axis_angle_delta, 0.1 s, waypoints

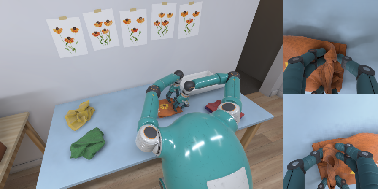R 420 -122 36, 15 18 -97, 0 98 18, 20, tips 0 -19 145, 12 18 146, -12 18 146. L 538 -126 35, 0 18 -98, -1 -98 -18, 22, tips 0 20 145, 12 -19 146, -12 -19 147. Base. Camera -324 360 843, 77 -21 -60, -30 -95 -6

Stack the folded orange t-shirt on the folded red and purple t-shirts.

right position: 0.1 -0.3 -0.2; rotation: -1.00 -0.03 0.01 1.4; gripper: 3.8; thumb: 0.0 -1.1 0.0; index: 0.0 1.1 0.0; middle: 0.0 1.1 0.0
left position: 0.0 -0.3 -0.1; rotation: -1.00 -0.07 -0.06 1.5; gripper: 3.8; thumb: 0.0 1.0 0.0; index: 0.0 -1.0 0.0; middle: 0.0 -1.0 0.0
base: 0.0 0.0 0.0
